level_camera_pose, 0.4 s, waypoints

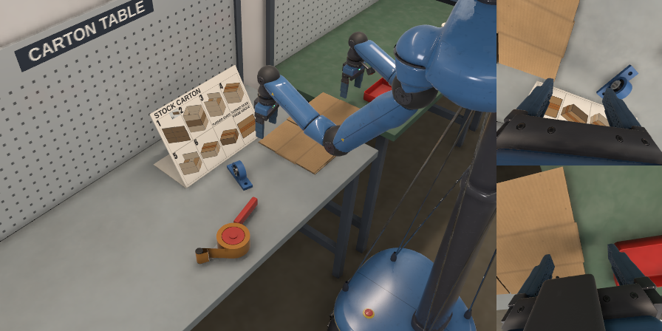R 401 1263 1818, -2 100 -2, 67 3 74, 94. L 37 1181 1474, -3 100 5, -51 3 -86, 84. Base. Camera 1348, -2 68 73, 100 2 0
R600816704498600498567503574094 L509795618497600505449503414084 B500500500

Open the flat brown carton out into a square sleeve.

R600813703492599491567512573094 L513801617500600505493505400075
